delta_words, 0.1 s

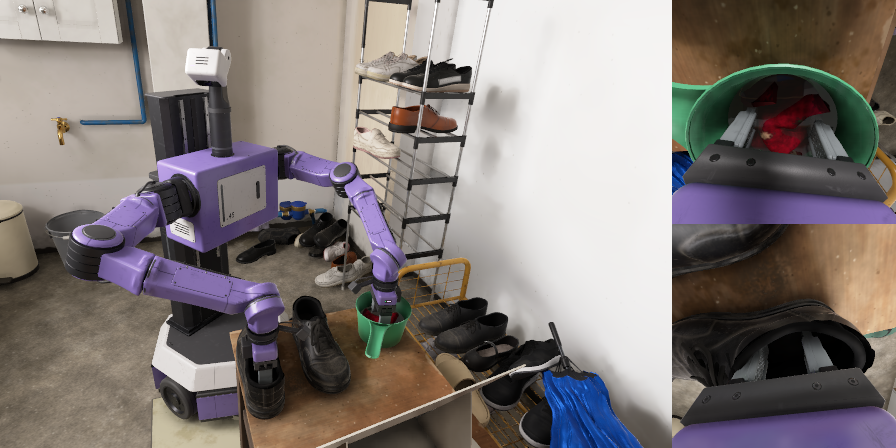R -120 728 689, 0 100 2, 27 2 -96, 48. L 168 735 910, 0 100 0, -13 0 99, 68. Base. Camera 1277, 3 43 90, 100 -6 0

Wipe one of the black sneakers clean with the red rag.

R left 1 down 9 tipnear 1 open 40 L right 1 down 7 near 1 tipaway 0 B500500500
